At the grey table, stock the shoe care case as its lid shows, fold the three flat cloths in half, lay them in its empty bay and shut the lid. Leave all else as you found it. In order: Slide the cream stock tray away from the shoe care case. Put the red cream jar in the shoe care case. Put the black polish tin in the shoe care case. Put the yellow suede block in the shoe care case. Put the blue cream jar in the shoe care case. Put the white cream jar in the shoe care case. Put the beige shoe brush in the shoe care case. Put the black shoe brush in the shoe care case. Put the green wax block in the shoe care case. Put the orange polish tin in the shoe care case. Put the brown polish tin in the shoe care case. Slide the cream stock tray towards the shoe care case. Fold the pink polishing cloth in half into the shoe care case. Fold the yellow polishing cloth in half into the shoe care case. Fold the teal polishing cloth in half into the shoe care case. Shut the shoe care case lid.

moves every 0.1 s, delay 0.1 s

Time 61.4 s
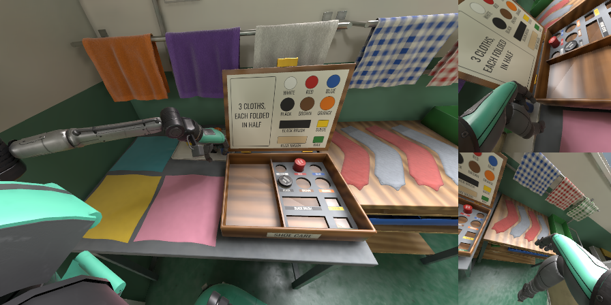C543 R623539265499600499543501590096t515488623i521606624m504606625r487607622l472604602e604511161 L480597353496599515415505448027t515482624i515424625m506457574r490460566l479461559e389538292 E526535

L465500516501507501500t500499500
L467500517501507501500
L469500519501506500500
L471501523501506500500
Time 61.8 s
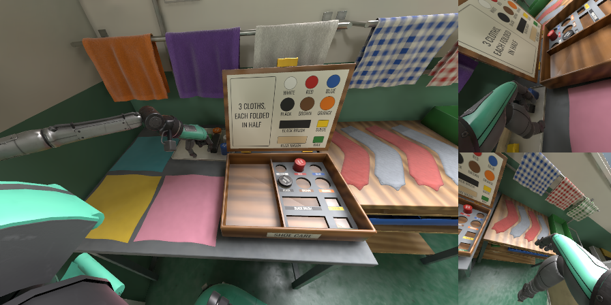C543 R623539265499600499543501590096t515488623i521606624m504606625r487607622l472604602e604511161 L465597360497599516410505457026t515481624i515424626m506457574r490460566l479461559e385536286 E526535

L472502529501506501500
L472503535501506501500
L473505539501506500500
L474506541501506500500
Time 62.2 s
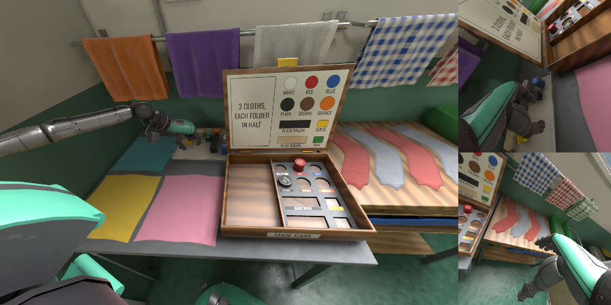C543 R623539265499600499543501590096t515488623i521606624m504606625r487607622l472604602e604511161 L453598372498598518407505464026t515481624i515424626m506457574r490460566l479461559e386537288 E526535

L476507541501506501500
L479508540501505501500e523509527
L483509536501505500500
L488509531502505500500
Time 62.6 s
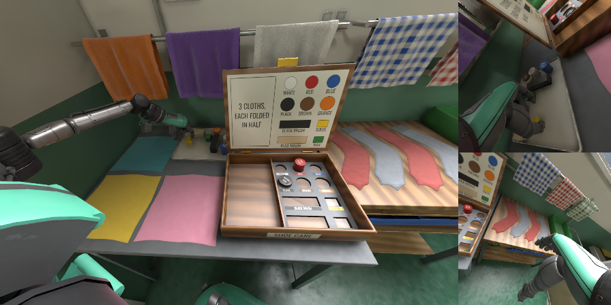C543 R623539265499600499543501590096t515488623i521606624m504606625r487607622l472604602e604511161 L443601389500598518404505473026t515481624i515424626m506457574r490460566l479461559e395541299 E526535

L493512523501504501500
L497514516501502501500
L499518512501501501500
L500521509
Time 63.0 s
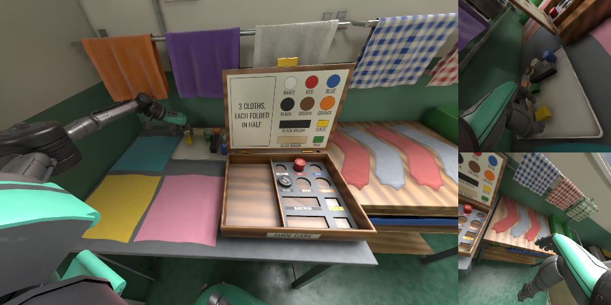C543 R622539265499600499543501590096t515488623i521606624m504606625r487607622l472604602e604511161 L440606399501598519402505479026t515481624i515424626m506457574r490460566l479461559e405545308 E526535

L501519506
L501514503
L501508501
hold
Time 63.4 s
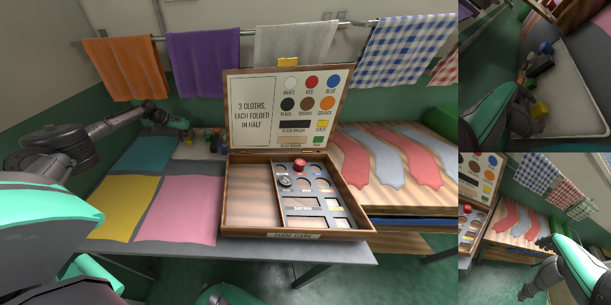C543 R622539265499600499543501590096t515488623i521606624m504606625r487607622l472604602e604511161 L440614402501598519402505479026t515481624i515424626m506457574r490460566l479461559e411549311 E526535

hold
hold
hold
L501500501t500498500i500502500
Lt500496499i500505499
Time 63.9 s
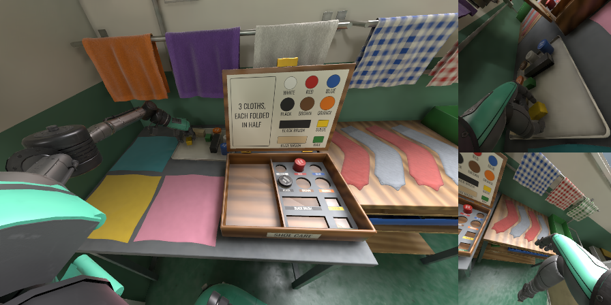C543 R623539265499600499543501590096t515488623i521606624m504606625r487607622l472604602e604511161 L440614402501598520402505479026t515481624i515424626m506457574r490460566l479461559e411549311 E526535

L501500502t500498500i500503500
L501501502t500498500i500503500
Lt500495499i500506499m500500499r500499498l500500499
L500500500t500497500i500505500m500500501r500499500l500500501
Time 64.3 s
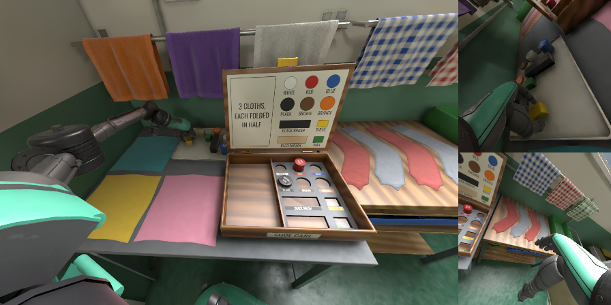C543 R622539265499600499543501590096t515488623i521606624m504606625r487607622l472604602e604511161 L440615403501598520402505479021t515479624i515428626m506457574r490460566l479461559e412550312 E526535

Lt500497500i500505500m500500501r500500501
Lt500498501l500500501
Lt500497501i500505500
Lt500497500i500505500
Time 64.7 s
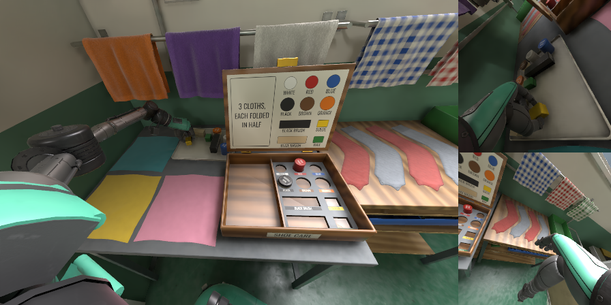C543 R622539265499600499543501590096t515488623i521606624m504606625r487607622l472604602e604511161 L440615403501598520402505479015t515475624i515433626m506457574r490460566l479461560e412550312 E526535

Lt500499499i500502499
Lt500494498i501506498m500500499r500500498l500500498
Lt501488497i502510497m500500497r500500497
Lt501486497i502512497l501500497
Lt501487497m500500497r500500497l501499497
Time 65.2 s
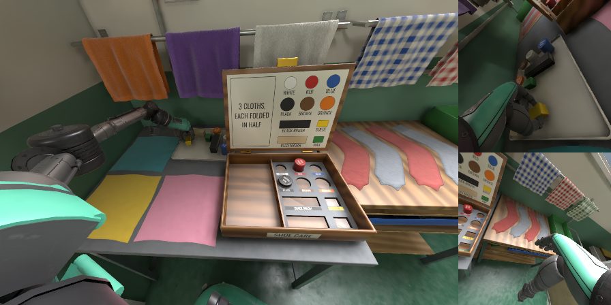C543 R622539265499600499543501590096t515488623i521606624m504606625r487607622l472604602e604511161 L440615403501598520402505479013t515474624i516435625m506457573r490460565l479461559e412550312 E526535

Lm500500497r500500497
Lm500500497r500500497l501500498
Lm500500497r500500497l500500498
hold
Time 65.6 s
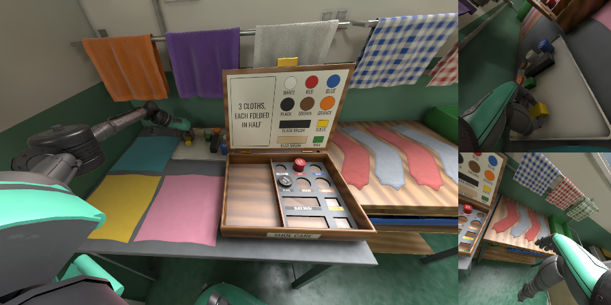C543 R622539265499600499543501590096t515488623i521606624m504606625r487607622l472604602e604511161 L440615403501598520402505479012t515473624i516435625m507456569r491460561l479460555e412550312 E526535

Lm500500497r500500497l500500498
hold
Lm500500497r499499498l500499498
L500499500
L500494499m500499498
L500488498m500499498r500499499l500499499
L500481495
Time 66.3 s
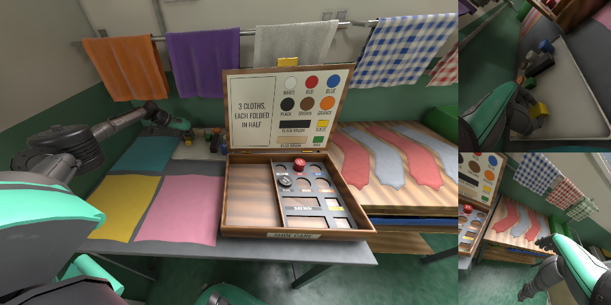C543 R622539265499600499543501590096t515488623i521606624m504606625r487607622l472604602e604511161 L440614403501598520402505479012t515473624i516435625m507456564r490459557l478459552e412549311 E526535

L501478491
L501479488500498500500r500498499
L502482486500497500500
L505485480499495500500
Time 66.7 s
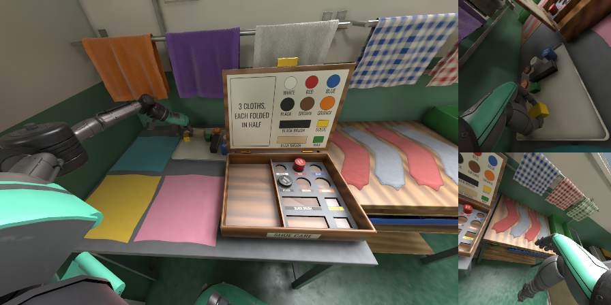C543 R623539265499600499543501590096t515488623i521606624m504606625r487607622l472604602e604511161 L441606400500598520403505478013t515473624i516435625m507455563r490458556l478458551e405546308 E526535

L510487474499493499500
L514488467500492499500
L517488462500492500500
L521489459500493500500
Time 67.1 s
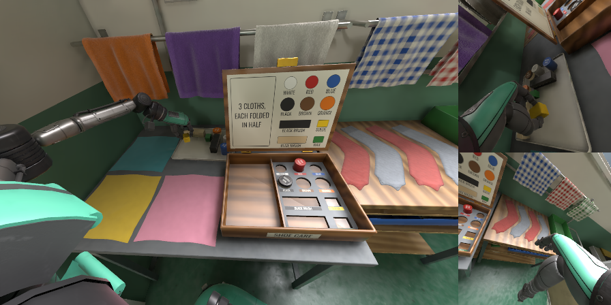C543 R623539265499600499543501590096t515488623i521606624m504606625r487607622l472604602e604511161 L444600389499598520405505469013t515473624i516435625m507455563r490457556l478458551e394541298 E526535

L524490457499493499500
L526492456499492499500
L527493457499492500500
L528494460499492500500
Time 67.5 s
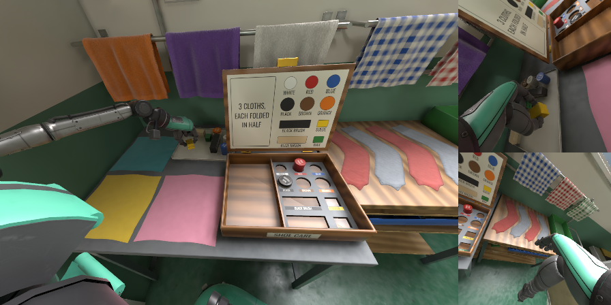C543 R623539265499600499543501590096t515488623i521606624m504606625r487607622l472604602e604511161 L454596372496598520409505458013t515473624i516435625m507455563r490457556l478458551e386536287 E526535

L528496463499492500500
L528498466499491499500
L528500469499490500500
L529500471499489500500
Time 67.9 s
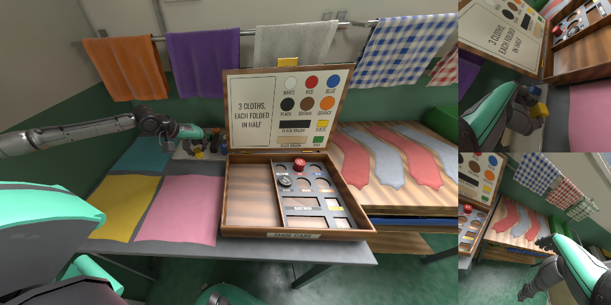C543 R622539265499600499543501590096t515488623i521606624m504606625r487607622l472604602e604511161 L466594356494598519415505447013t515473624i516435625m507455563r490457556l478458551e383534283 E526535

L531500471500489500500
L532500471500488500500
L534500472500488500500
L535499473500488500500e521513531
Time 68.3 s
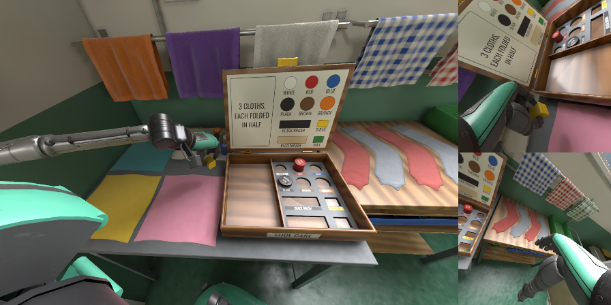C543 R622539265499600499543501590096t515488623i521606624m504606625r487607622l472604602e604511161 L478595343491598518425505434013t515473624i516435625m507455563r490457556l478458551e386536288 E526535

L536499474499489500500e530512536
L537499476500489500500e538512539
L538500478500488500500
L538500481500488500500
